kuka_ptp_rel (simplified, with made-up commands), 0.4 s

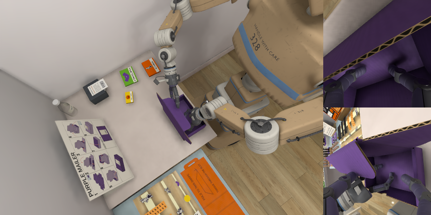R joints 65 27 -67 84 -57 -1 -130, 470 -40 147, 16 71 -69, -3 -70 -72, 84, tips 0 -47 147, 0 54 147. L joints 87 2 -124 86 -41 -25 57, 447 45 19, 40 -18 -90, 42 91 0, 40, tips 0 29 146, 0 -28 146. Torso joints 504. Base. Camera 603 254 971, -7 -34 -94, -92 39 -7

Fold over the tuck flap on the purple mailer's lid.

R: PTP_REL {A1 -6.01, A2 10.02, A3 3.54, A4 17.10, A5 0.67, A6 -3.76, A7 9.42}
R: GRIP(85.9)
R: SET_thumb({thumb_x 0.0, thumb_y -6.5, thumb_z -1.2})
R: SET_index({index_x 0.0, index_y -1.1, index_z 0.0})
L: PTP_REL {A1 -0.02, A2 0.01, A3 -0.02, A4 -0.05, A5 0.04, A6 0.03, A7 -0.05}
L: GRIP(46.9)
